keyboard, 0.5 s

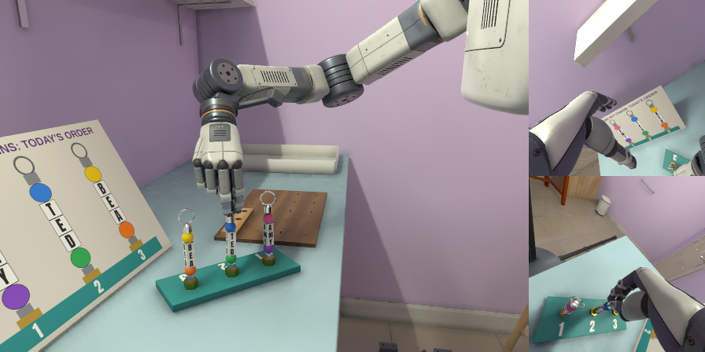R -58 222 641, 1 100 -1, 9 -1 -100, 0, tips 14 45 122, 25 49 124, 6 52 125, -10 41 57, -22 41 51. L -215 -131 642, 0 100 0, 98 0 -21, 96, tips 15 12 123, 21 -106 124, 4 -106 125, -13 -107 122, -28 -104 102. Camera 364, 0 26 97, 100 2 0

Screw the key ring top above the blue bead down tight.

R> s1 e21 ring 0 2 -1
